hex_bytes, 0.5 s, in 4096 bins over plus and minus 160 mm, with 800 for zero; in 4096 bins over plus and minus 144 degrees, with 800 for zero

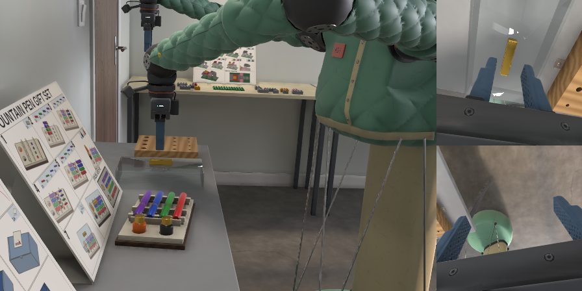R -248 117 1820, 0 100 0, -8 0 100, 110. L -132 317 1223, 0 100 0, -9 0 100, 33. Camera 422, 1 25 97, 100 -5 0

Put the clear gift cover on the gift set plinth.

7FF7FF7FF8008008000008017F89E88017FF80DB21
